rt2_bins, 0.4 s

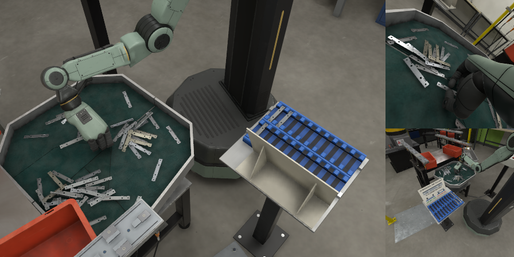R 595 191 -3, -1 4 -100, -30 95 4, 0, tips 22 41 128, 25 67 130, 8 52 87, -13 48 77. Base. Camera 620 923 1010, -26 -52 -81, -89 45 -1

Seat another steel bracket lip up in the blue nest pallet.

0 128 128 141 128 128 128 254 128 128 128 128 127 128 128 128 124 128 128 125 128 128 128
